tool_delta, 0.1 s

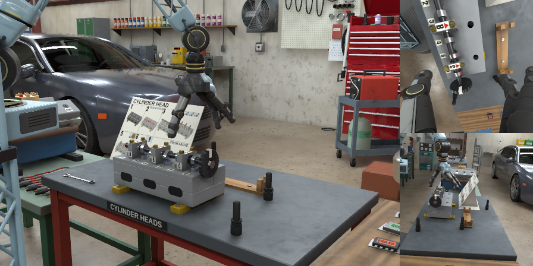R -12 272 1342, 1 100 4, 81 -3 59, 152, tips 0 -91 177, 30 125 157, 0 89 178, -30 125 157. Camera 524, 0 21 98, 100 0 0

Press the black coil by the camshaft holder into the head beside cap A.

R472528496490513514489t500508499i500500501m500490499r500500500
